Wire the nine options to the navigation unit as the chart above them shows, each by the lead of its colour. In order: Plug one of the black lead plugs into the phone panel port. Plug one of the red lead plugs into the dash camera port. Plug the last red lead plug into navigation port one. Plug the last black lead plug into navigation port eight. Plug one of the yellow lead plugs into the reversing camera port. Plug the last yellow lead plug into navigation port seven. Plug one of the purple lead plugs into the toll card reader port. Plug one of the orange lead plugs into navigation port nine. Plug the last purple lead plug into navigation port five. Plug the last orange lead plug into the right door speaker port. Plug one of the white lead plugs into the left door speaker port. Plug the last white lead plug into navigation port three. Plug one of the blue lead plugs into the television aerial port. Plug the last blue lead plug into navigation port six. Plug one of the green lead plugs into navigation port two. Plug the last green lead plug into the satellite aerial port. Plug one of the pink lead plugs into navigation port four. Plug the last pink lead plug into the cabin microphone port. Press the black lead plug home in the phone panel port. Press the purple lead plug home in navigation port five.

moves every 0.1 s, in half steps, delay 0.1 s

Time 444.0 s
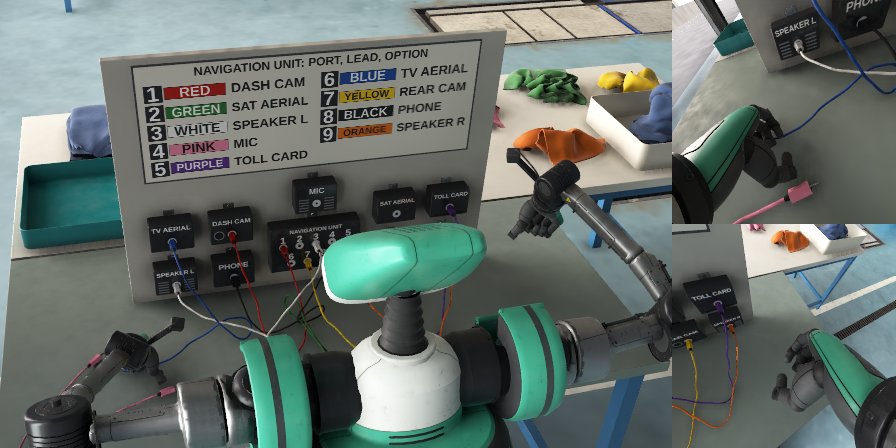C535 R600754609458591500556526579009t518530606i517565608m507543574r490540566l478539559e654736525 L416813569529595515547500411015t517474606i517432608m506456577r489460568l479461559e405740460

L500460500m500500498r501500498
hold
Lr500500499
hold
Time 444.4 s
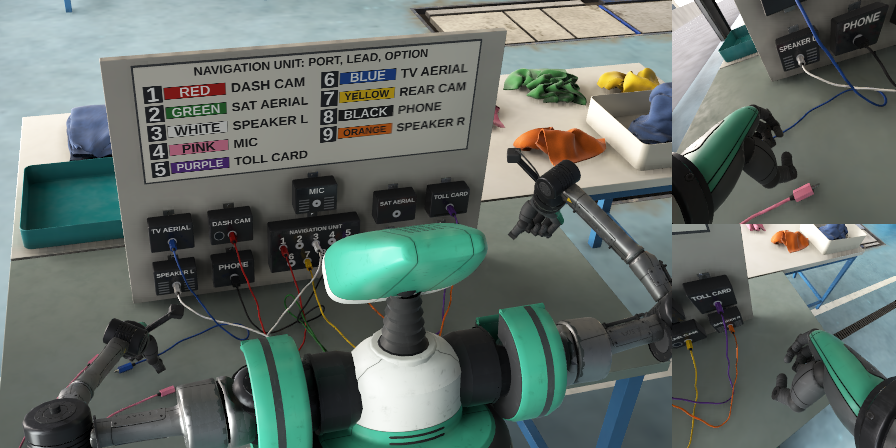C535 R600753609458591501556526579009t518530606i517565608m507543574r490540566l478539559e654736525 L416806569529595515546500411015t517474606i517432608m506456575r490460566l479461560e405740457

hold
hold
hold
L500470500t500499500i500501500
L500438500500498500500t500496499i500504499m500501498r500500498l500500499e506504485
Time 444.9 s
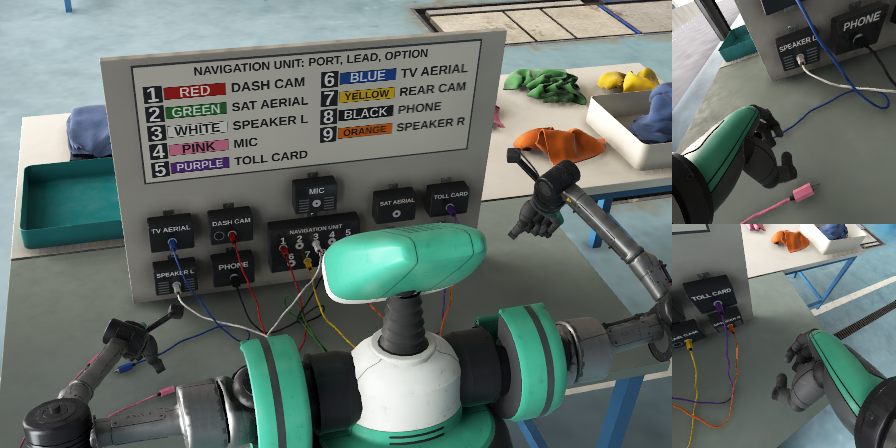C535 R600753609458591500556526579009t518530606i517565608m507543574r490540566l478539559e654736525 L416806569529595515546500411014t517474606i517432608m506456575r490460566l479461560e405740458

L500418492500490500500t500499500i500501500m500500499r499500500l501500500e508508475
L499416479500480500500t500496499i500504499m500500498r500500499l500500499e510512469
L497430464500464500500t500501501i500500501m500500501r500500501l500500501
L495448453500452498500
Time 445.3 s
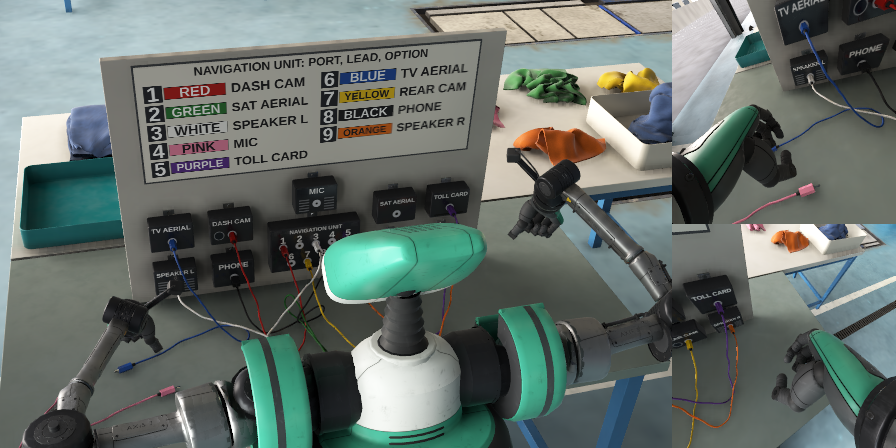C535 R600753609458591500556526579009t518530606i517565608m507543574r490540566l478539559e654736525 L415789567527595518556500417010t517470606i518435607m506456573r490460565l479461559e407741452

L495460455500444500500
L497470462500444500500t500501500i500499500
L499482473500444500500
L499490481500444500500
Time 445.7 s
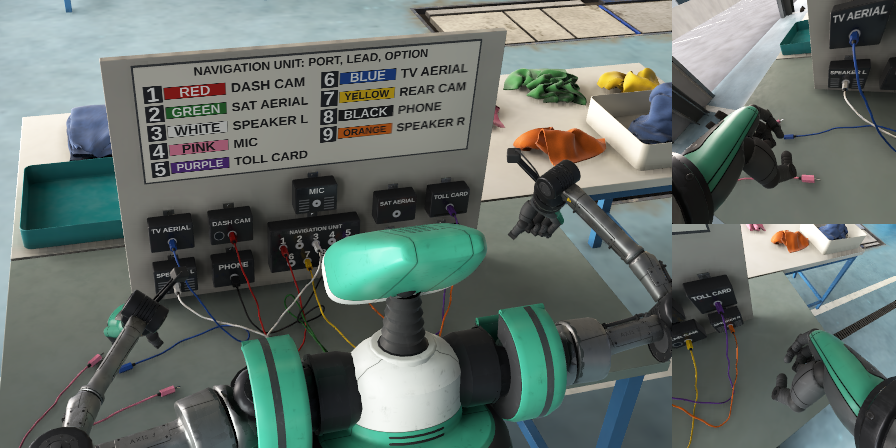C535 R600753609458591501556526579009t518530606i517565608m507543574r490540566l478539559e654736525 L414782558518594528583500444012t517472607i518434608m506457574r490460566l479461560e409743446

L501496488500444500500
L501500490500444500500
L500500492498444500500
L500500494498444500500
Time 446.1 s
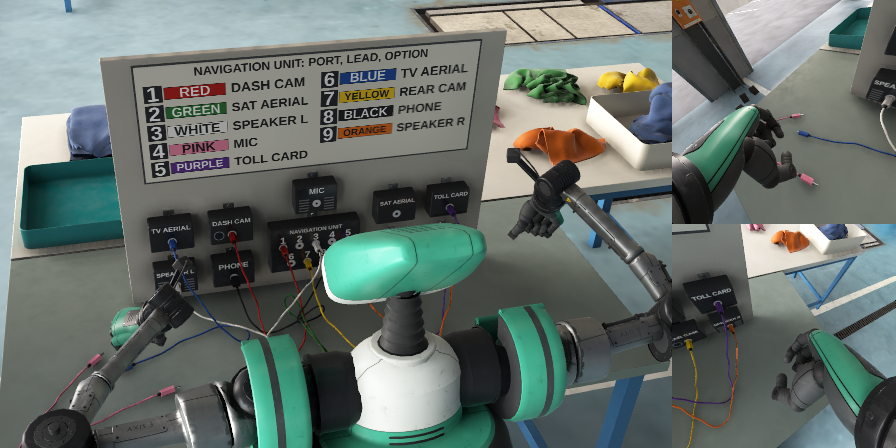C535 R600753609458591501556526579009t518530606i517565608m507543574r490540566l478539559e654736525 L414781555506594533598500482012t517472607i518434608m506457574r490460566l479461560e407740452

L501500494500444502500
L501502494500444502500
L500502494498444500500e490476572
L500502494498442500500
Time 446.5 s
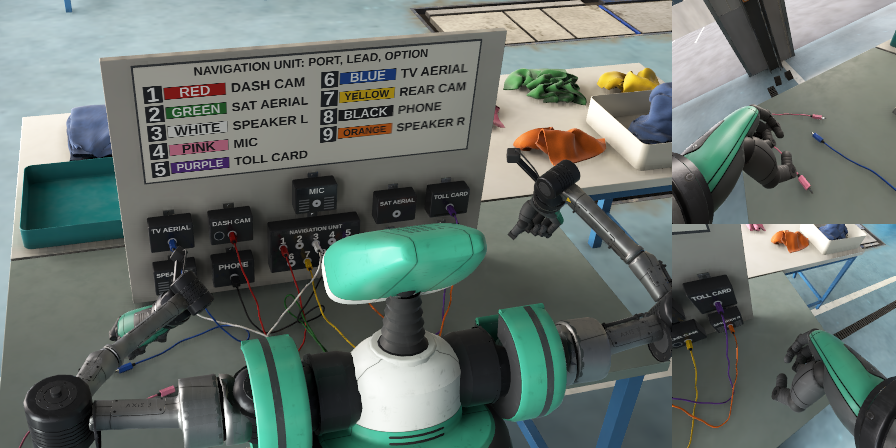C535 R600753609458591501556526579009t518530606i517565608m507543574r490540566l478539559e654736525 L413781554493594533598500522012t517472607i518434608m506457574r490460566l479461560e404737465

L500500494500442502500
Re500502500 L503504495500444500500e505470563
Re502502500 L503502495500446500500e508452558
Re500500502 L499498496500446500500e513444553
